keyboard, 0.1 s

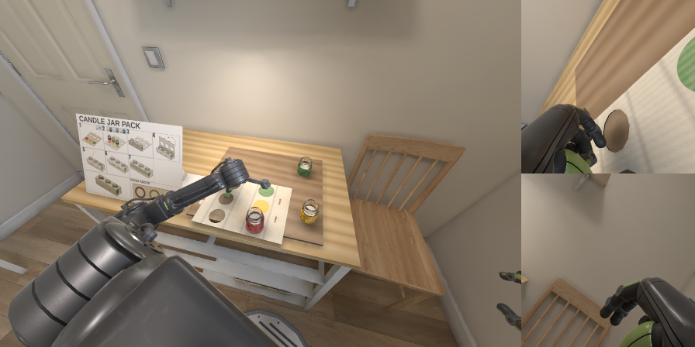R 474 393 79, 18 65 74, 15 -76 63, 47, tips 15 16 124, 24 77 125, 6 77 125, -10 41 66, -21 39 59. L -127 510 448, -37 93 1, -2 0 -100, 21, tips 17 -22 107, 17 -71 108, 6 -43 74, -10 -40 64, -22 -40 57. Base. Head 34 44. Camera 536, 0 69 72, 100 0 0

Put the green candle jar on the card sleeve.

L> r9 little 0 0 2
